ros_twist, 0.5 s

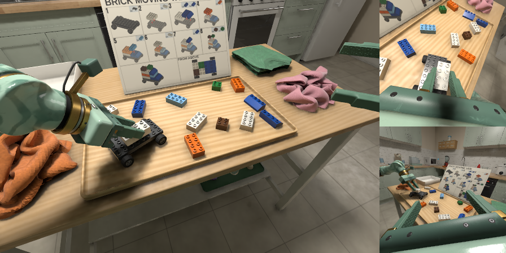R 406 -395 220, 76 64 -7, 63 -72 30, 110. L 538 -11 84, 26 -63 -73, -92 -38 0, 30. Base. Head -21 45. Camera 225 -29 379, 66 -25 -71, -35 -94 0

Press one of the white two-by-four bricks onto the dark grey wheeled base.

right_twist: {linear: {x: 0.000, y: 0.000, z: 0.000}, angular: {x: 0.00, y: 0.00, z: 0.00}}
right_gripper: {position: 0.110}
left_twist: {linear: {x: 0.034, y: -0.056, z: -0.027}, angular: {x: 0.01, y: 0.00, z: 0.00}}
left_gripper: {position: 0.016}
cmd_vel: {linear: {x: 0.000, y: 0.000}, angular: {z: 0.000}}
head: {pan: 0.00, tilt: 0.00}
